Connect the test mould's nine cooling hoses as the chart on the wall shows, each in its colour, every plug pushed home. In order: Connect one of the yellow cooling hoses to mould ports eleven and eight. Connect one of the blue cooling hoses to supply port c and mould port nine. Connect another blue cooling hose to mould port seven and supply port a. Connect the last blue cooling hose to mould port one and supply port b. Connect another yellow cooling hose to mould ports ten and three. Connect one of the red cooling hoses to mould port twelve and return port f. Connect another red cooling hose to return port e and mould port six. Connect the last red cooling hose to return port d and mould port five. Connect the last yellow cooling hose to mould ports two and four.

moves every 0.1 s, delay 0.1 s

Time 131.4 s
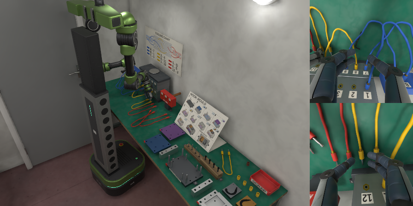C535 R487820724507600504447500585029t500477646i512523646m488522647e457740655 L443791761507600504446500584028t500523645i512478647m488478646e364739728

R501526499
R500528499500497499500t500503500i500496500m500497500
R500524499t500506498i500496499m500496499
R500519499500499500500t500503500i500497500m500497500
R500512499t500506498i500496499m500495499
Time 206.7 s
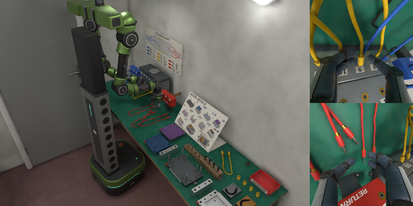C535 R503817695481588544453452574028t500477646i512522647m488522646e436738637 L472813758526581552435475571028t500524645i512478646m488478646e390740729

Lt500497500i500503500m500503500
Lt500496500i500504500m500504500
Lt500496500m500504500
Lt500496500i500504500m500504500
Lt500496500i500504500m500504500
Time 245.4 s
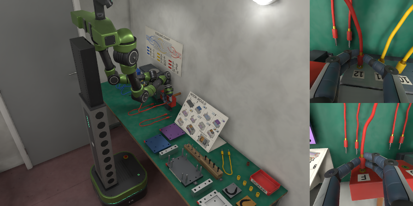C535 R528803681489599503442491581007t500490642i512513645m488514646e475746622 L495814731511599498448508585007t500511643i512488646m488486646e416749695

R515498510 L515498509
L515498509
L515498509
hold
hold
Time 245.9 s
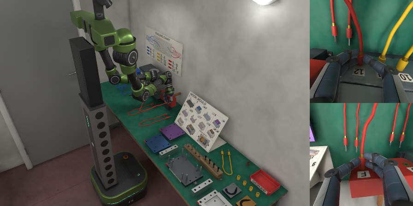C535 R530803682489599503442491581007t500490642i512513646m488514646e477745624 L497814732512599498448508585007t500511643i512488646m488486646e418748696

hold
hold
R504498503 L505498503
R502499501 L502498501
R499499499 L499498499
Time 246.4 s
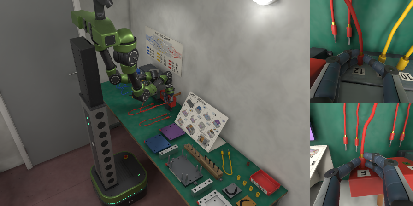C535 R530803682490599503441491581006t500490642i512513646m488514646e477745624 L498814733512599498448508585007t500511643i512488646m488486646e418748696

R497499498 L496499498
R497499498
R497499498
hold
hold
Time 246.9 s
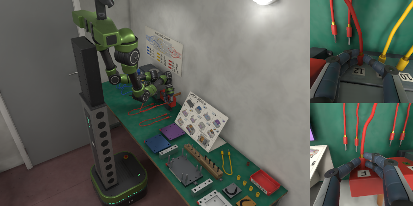C535 R530803682490599504442491581006t500490642i512513645m488515646e476745623 L497814732513599498448508585007t500511643i512488646m488486646e416749696

hold
hold
L498499499500500500500
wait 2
L498499499
Rt500525485i500477489m500475488 Lt500473484i500525487m500524488
Rt500513493i500487494m500485493 Lt500485492i500514493m500514494
Rt500496501i500502499m500500499 Lt500502500i500498499m500500499
Rt500487503i500509501m500507500 Lt500511503i500490501m500493501
Rt500486503i500510501m500508500 Lt500513503i500490501m500492501
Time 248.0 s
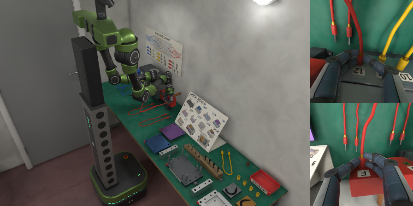C535 R530803682491599504442491581008t500489642i512513645m488515646e475745623 L497814733513599499448508585009t500512643i512487646m488485646e416749695

Rt500489503m500507501 Li500491501m500493501
Rt500496501i500503501m500503501 Lt500504500i500497500m500497500
hold
Rt500501500 Lt500499500m500501500
Rm500499500
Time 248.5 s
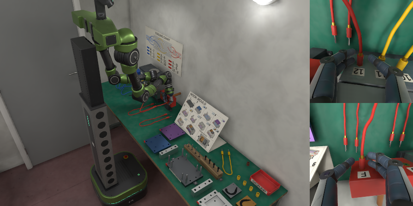C535 R529803682490599504442491581030t500476646i512523647m488523647e475745623 L497814732513599498448508585029t500524645i512478647m488477647e416749695

hold
hold
L497496498
L492488495
R497496498 L484480490
R493487495 L473476486499499498500
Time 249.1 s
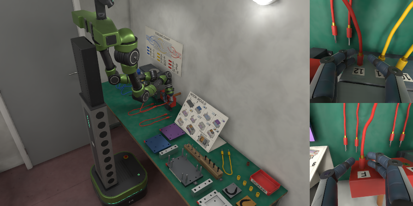C535 R529803682490599504442491581028t500477646i512522647m488522647e475745623 L496813732513599498448508585028t500523646i512478647m488478647e415749695

R484479496501500499500 L461478481499499495500
R473476504504498496500 L449486478498498491500
R462479516507497494500 L440494476498498489500
R454487530509497493500 L435500475498498488500
R450496540509499493500 L435502476498498487500
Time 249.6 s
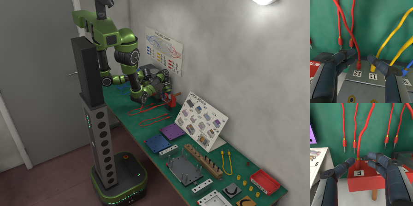C535 R523797682493600506440491580028t500477646i512522647m488522647e471747619 L483807725520598497447513584028t500523646i512478647m488478647e397750690

R448505546508501494500 L439503477498498488500
R451516546505503495500 L446503479498498489500
R458530541499507497500 L457502483499498491500
R467544532494511498500 L469502487499499493500
R477553522491513498500 L482501492
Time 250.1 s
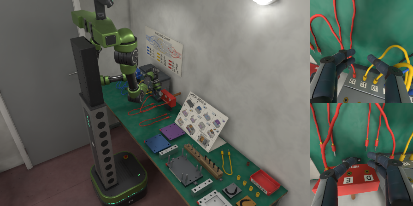C535 R505799699502599514441489580028t500477646i512522647m488522647e467747623 L461808717534594496448523582028t500523646i512478647m488478647e368745683

R486554513491512497500
R492546507494509497500
R495534503
R497520500499503499500
hold
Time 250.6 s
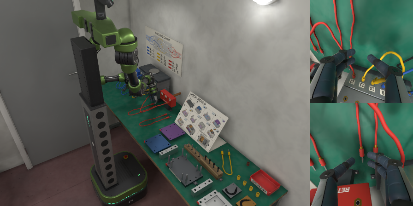C535 R499818705506600504452500588028t500477646i512522647m488522647e468742636 L457808716538592495449525582028t500523646i512478647m488478647e362742681

hold
hold
hold
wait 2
R500499499
L500499499
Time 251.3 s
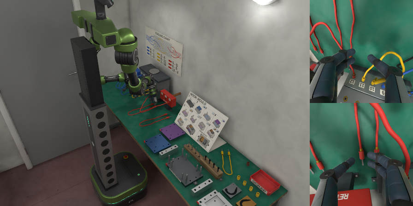C535 R499820705507600503453500588028t500477646i512522647m488522647e468741638 L456808715538592495449525582028t500523646i512478647m488478647e362742681

R501499499
hold
hold
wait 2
R498509499500499499500
R498519498
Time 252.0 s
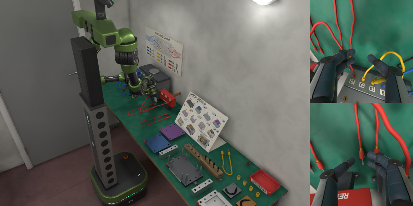C535 R499820705507600503453500588028t500477646i512522647m488522647e468741638 L457808716538592495449525582028t500523646i512478647m488478647e362742681

R498526499
R498527499t500503500i500497500m500497500
R499524499t500506499i500495499m500495499
R499519498501500500500t500503500i500497500m500498500
R499511499t500507497i500494498m500494498
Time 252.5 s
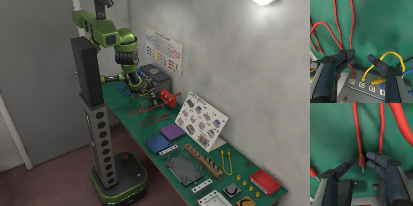C535 R499829705507600503453501588022t500480645i512519647m488519646e468739641 L457808716538592495449525582028t500523646i512478647m488478647e362742681

R499505499t500499500i500501500m500501500
Ri500502501
Rt500501501i500499501m500498501
Ri500498502
Rt500503501i500498501m500496500
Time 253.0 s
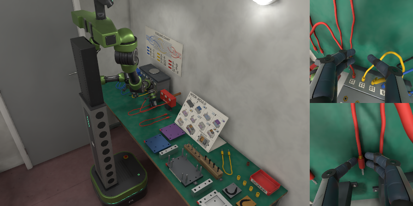C535 R499831705507600504453500588018t500482645i512517646m488517647e469739642 L456808716538592495449525582028t500523646i512478647m488478647e362742681

Rt500504501i500497501m500495500
Rt500504500i500496500m500495500
Rt500499500m500500499
Ri500496501m500501500
Ri500496501
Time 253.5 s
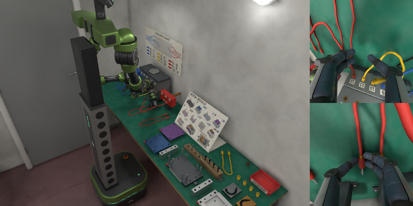C535 R499831705507600504453500588012t500485645i512513646m488515647e469739642 L456808715538592495449525582028t500523646i512478647m488478647e362742681

R500503497
Ri500495500
Rt500505498i500497499m500495498
Rt500514495i500492497m500489496
Rt500521490i500486493m500484493
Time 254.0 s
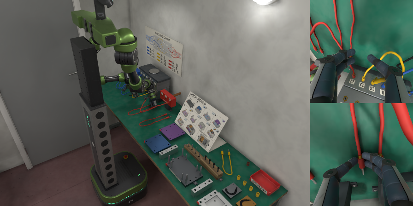C535 R498831706507600505453499588011t500484645i512510646m488514646e469739642 L456808716538592495449525582028t500523646i512478647m488478647e362742681

Rt500521490i500485493m500483493
Ri500484493
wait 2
R497495493
R494485488501500500500
R490471481505500500500
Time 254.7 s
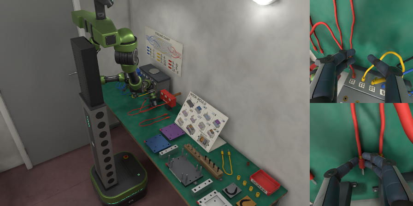C535 R498831705507600504453499588008t500487644i512510646m488513646e469739642 L456808716538592495449525582028t500523646i512478647m488478647e362742681

R489458476511500501500 L500499498
R492449469518500502500 L506499497501500501500
R497444465525501503500 L515500497501500503500
R504450456530501503500 L529501497502501506500
R510464446532501503500 L543501497503501509500
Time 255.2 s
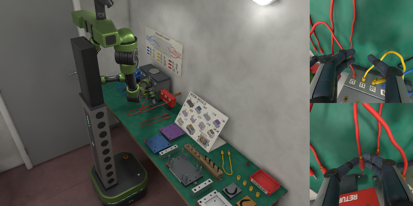C535 R496817698506598519453486587008t500487644i512510646m488513646e464748619 L458808715537593496448525582028t500523646i512478647m488478647e363743682

R512478444529501503500 L555501495504502512500
R510488450524501502500 L563501495504503513500
R507493465516501501500 L566502495504503514500
R503497480 L567505495504503515500
L558514496504503514500
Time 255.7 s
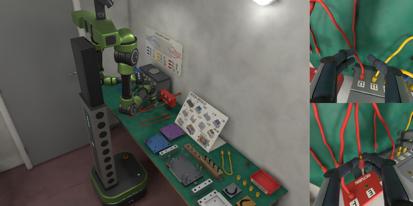C535 R499807680502586552455455577008t500487644i512510646m488513646e453750587 L477809714524597500448513584028t500523646i512478647m488478647e387750689

L546525497504503513500
R500500499501500500500 L528530501503502510500
L512527505502501507500
R499499499 L502519506
hold
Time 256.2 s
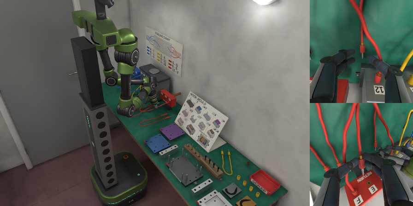C535 R500807678502584555456452576008t500487644i512510646m488513646e451749584 L493817714508600504449501586028t500523646i512478647m488478647e412749692

L498504503
hold
hold
hold
hold
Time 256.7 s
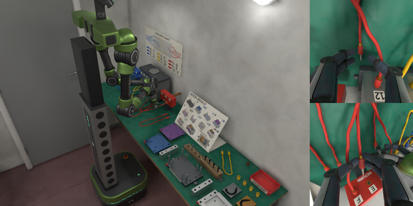C535 R500807678503584555456452576008t500487644i512510646m488513646e451749584 L493820715506600504449500586028t500523646i512478647m488478647e414749692

hold
hold
R498499501
Lt500501500
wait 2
L499501499
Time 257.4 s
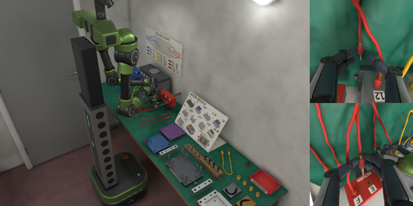C535 R499807678503584555455452576008t500487644i512510646m488513646e452749584 L493820715506600504449500586028t500523645i512478647m488478647e413749692

L498509497500495499500
L497518495500490499500t500501500
L497526495500488499500
L496529495500490500500t500497500i500503500m500503500
L497526497t500495499i500505499m500504499
L497521498499496500500t500497500i500503500m500502500
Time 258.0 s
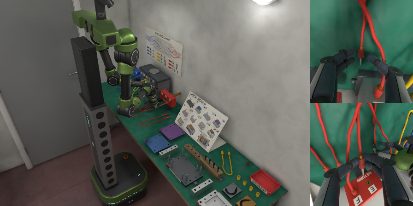C535 R499807678503584555456452576008t500487644i512510646m488513646e452749584 L493826714506600505441499581027t500523645i512478647m488479647e416749692

L498514499t500494498i500506498m500506498
Lt500500501i500500501m500500501
Li500499500m500499500
Lt500499501i500502501m500502501
Lt500496500i500503501m500505500
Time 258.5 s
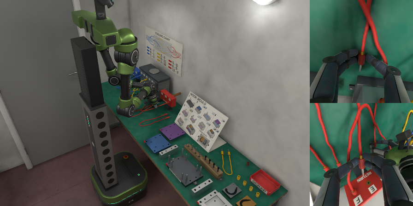C535 R499807678503584555456452576008t500487644i512510646m488513646e452749584 L493831713506600505438499579019t500519645i512484646m488482646e418748692

Lt500495500
Lt500495500i500504501m500505500
Lt500501500i500504501m500501500
Lt500501500i500504501
Li500505500
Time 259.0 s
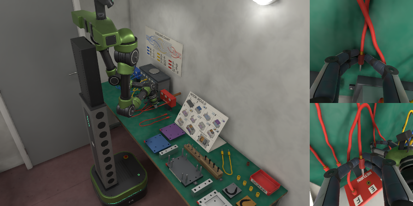C535 R499807678503584555456452576008t500487644i512510646m488513646e452749584 L493830713506600505438500579012t500516646i512486647m488486647e418748692

Li500505500
Lt500498499i500501499m500502499
Lt500490496i500506497m500508497
Lt500482492i500512494m500514494
Lt500478489i500517493m500517493
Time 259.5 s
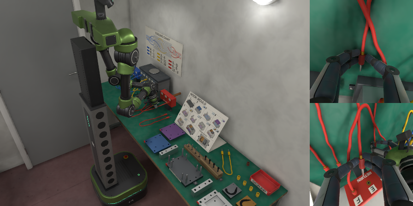C535 R499807678503584555456452576008t500487644i512510646m488513646e452749584 L493831713506600505438500578011t500516645i512489646m488487646e418748692

L497503500t500479490
Li500516494
hold
hold
L496495498
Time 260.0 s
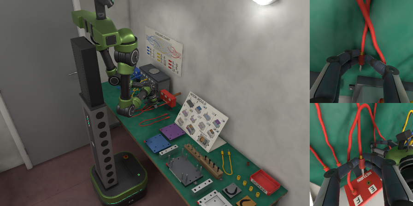C535 R499807678503584555456452576008t500487644i512510646m488513646e452749584 L493831713506600505438500579008t500514644i512490646m488488646e418748692

L493485496
L491470494499502499500
L489456494498503498500
L491443499498504498500
L491436506497505498500
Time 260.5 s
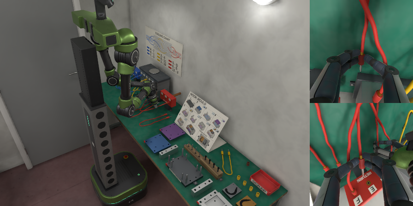C535 R499807678502584555456452576008t500487644i512510646m488513646e452749584 L491824712507600504439501579008t500513644i512489646m488488646e414749692

L489434516496506498500
R501500500499499500500 L487435524496506498500
R506497505495497502500 L486441531496506498500
R512493511489494504500 L489449533497506499500
R521489520483491507500 L497465529498504499500
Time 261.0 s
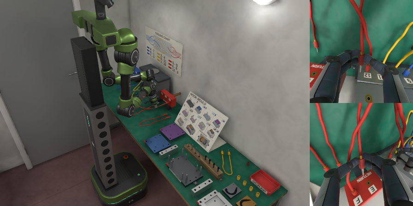C535 R500807678502584554455453576008t500487644i512510646m488513646e452749585 L487801717510600499445506583008t500513644i512489647m488488646e406750692

R528487526479490508500 L506479523
R530488525483492507500 L508491514
R527491521488494505500
R518495512 L502498502
hold
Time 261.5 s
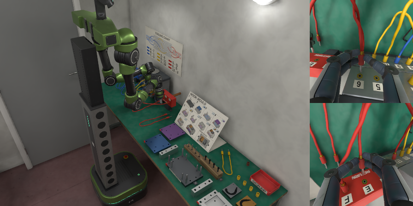C535 R509804686489593535451465579008t500487644i512510646m488513646e463750606 L488792726511599497448508585008t500513644i512489647m488487646e408750693

hold
hold
hold
hold
hold
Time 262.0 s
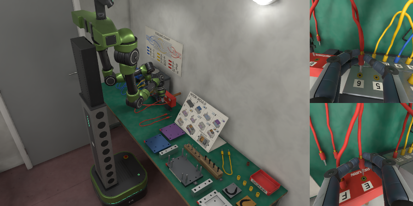C535 R511803688488594532450466579008t500487644i512510646m488513646e465749609 L488792726511599497448508585008t500513644i512489647m488487646e408750693

hold
hold
hold
R502499502499500501500 L502499501499502502500
R506498504499500503500 L504498503498503504500
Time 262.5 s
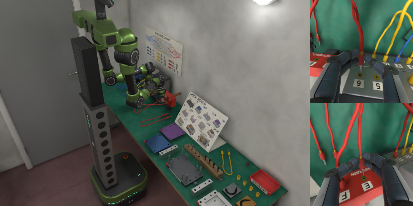C535 R511803688488594532450466580008t500487644i512510646m488513646e465749609 L488792726511599497448508585008t500513644i512489647m488487646e408750693

R509498506498499504500 L507498505497505506500
R510499507498499505500 L508498506497505506500
R509499506 L509498506497504505500
R508499505 L508498506498503503500
R506499504 L508498505
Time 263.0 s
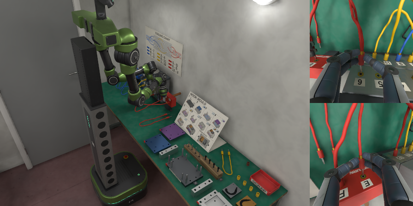C535 R514803690484594530451465580008t500487644i512510646m488513646e469748614 L490791728504600493452508587008t500513644i512489647m488487646e414749695

R505499504 L507499505
hold
R502499501 L503499502
hold
hold
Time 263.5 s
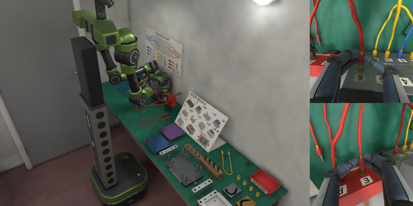C535 R516803691483594530451465580008t500487644i512510646m488513646e470748616 L493791729503600492453508588008t500513644i512489647m488487646e417748696

hold
hold
R503499502t500522488i500481491m500481491 L503499501t500478488i500520490m500520490
R507499504499500500500t500529482i500475487m500475487 L506499503t500471483i500526486m500526487
R511499506t500530481i500474486m500474486 L510499506t500470481i500527485m500527486
R513499508 L513498508
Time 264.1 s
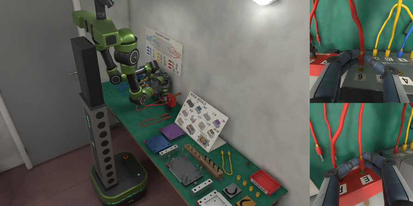C535 R517803692483594530451466580007t500488643i512510646m488513646e471748617 L494791730503600492453508588007t500512643i512489647m488488646e418748696

R515499509m500473486 L515499509
R515499509 L515499509t500471482
R514499509 L514499509
R514499509 L515498509
R515499510 L514499508
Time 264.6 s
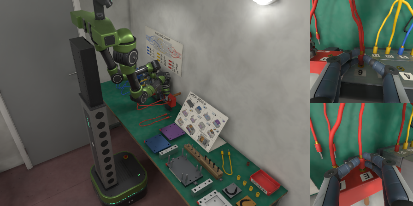C535 R520803693482594528451466580006t500488643i512510646m488513646e474746620 L497791732502600492453508588006t500512643i512489647m488488646e422747698

L512499507
hold
hold
hold
R505499503 L505499503
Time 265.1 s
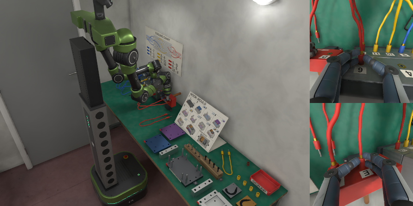C535 R522803694482594529451466580006t500488643i512510646m488513646e475746622 L498791732502600492453508588006t500512643i512489647m488488646e424747698

R502499501 L502499501
R499499499 L499499499
R496499498 L497499497
L496499497
hold
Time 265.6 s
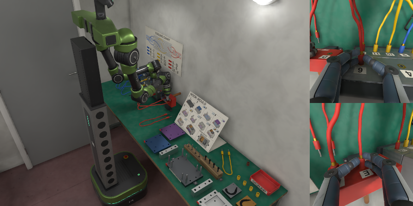C535 R521803694483594529451466580006t500488643i512510646m488513646e474746621 L498791732503600492453508588006t500512643i512489647m488488646e423747698

R497499498
hold
hold
L498499499 B500500500
hold
hold
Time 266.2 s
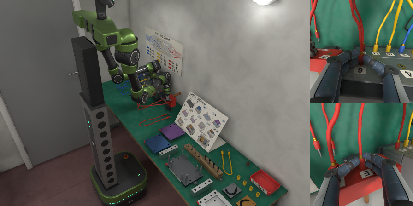C535 R521803694483594529451466580006t500488643i512510646m488513646e473747620 L498791732503600492453508588006t500512643i512489647m488488646e422747697

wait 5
Rt500528483m500474486 Lt500472483i500526486m500526486
Rt500519490i500484491m500482491 Lt500481490i500517491m500517491
Rt500501499i500500498m500498498 Lt500499499i500501498m500502498
Rt500490502i500511500m500508500 Lt500510502i500490500m500491500
Rt500488503i500512501m500509500 Lt500512502i500489500m500490500
Rt500488503i500511502m500509501 L499499499t500512503i500489501m500490501
Rt500495501i500505500m500504500 Lt500505501i500495500m500496500
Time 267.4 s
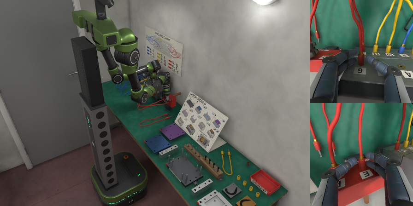C535 R521803694483594529451466580024t500479645i512520646m488521646e473747620 L497791732503600492453508588024t500521645i512480646m488480646e422747697

Rt500499500i500501500m500501500 Lt500501500i500499500
Rt500501500m500499500 Lt500499500m500501500
Rt500501500 Lt500499500i500501500
hold
hold
R498497498 L498497498
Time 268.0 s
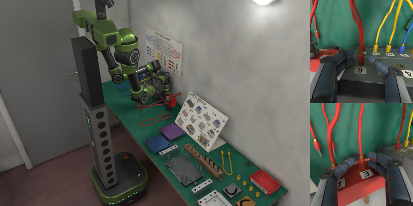C535 R521803694483594529451466580029t500477646i512522647m488522647e473747620 L498791732503600492453508588028t500524645i512478646m488478646e422747697

R493489496 L493489495500500499500
R490480489500500499500 L487480488500500498500
R493476475498501497500 L482476473501501493500
R499479459495502495500 L480478457501501488500
R508489444491503493500 L481487441500500484500
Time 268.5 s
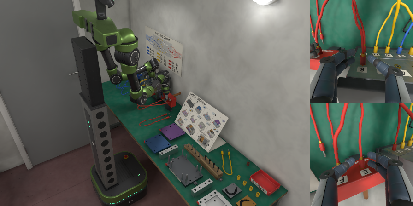C535 R519798690485595529451468581029t500477646i512522647m488522647e472747617 L495786728507600493453509588028t500523645i512478646m488478647e419748696

R515502438489504491500 L484496432499498483500
R517521441487504489500 L486504427498495483500
R516539450486504489500 L488512429498494485500
R511553464486504489500 L490527440498492487500
R507558477488504490500 L492539455499491490500
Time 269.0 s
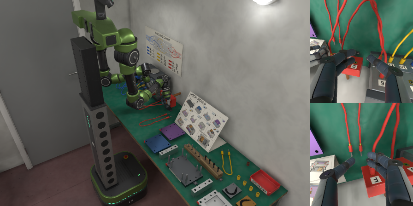C535 R525803669497599515452486587029t500477646i512522647m488522647e466750608 L489786703528596494453519586028t500523645i512478646m488478647e400750691

R503552488491503491500 L494542471499492492500
R501540493493502494500 L496536483500495494500
R500524497496501496500 L497523492500497496500
L498512496
hold
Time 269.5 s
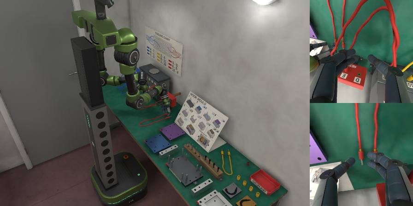C535 R526819664506600504454499589029t500477646i512522647m488522647e466750608 L488799693537593496448524582028t500523645i512478646m488478647e392750692

hold
R499500499
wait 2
R500501499
R500509500500501500500
R501518500
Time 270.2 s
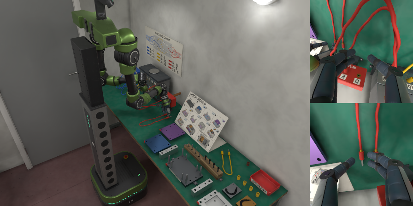C535 R526820664507600504454500589029t500477646i512522647m488522647e466750608 L488799693537593496448524582028t500523645i512478646m488478647e391750692

R501525500500502499500
R501527500t500503500i500497500m500497500
R500524500t500506498i500496499m500496499
R500519500t500503500i500497500m500497500
Rt500506498i500495499m500495499
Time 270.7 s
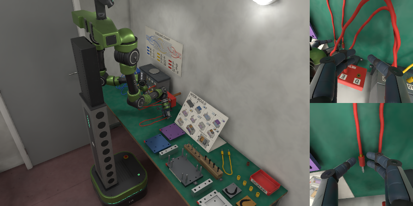C535 R527829664508600503456500590022t500480645i512520646m488520646e467749610 L488799693537593496448524582028t500523645i512478646m488478647e391750692

Rt500499500i500501500m500501500
Rt500498501i500501501m500501501
R499503498t500501501i500498501m500497500
Rt500503501m500496500
Rt500504500i500497501m500495500
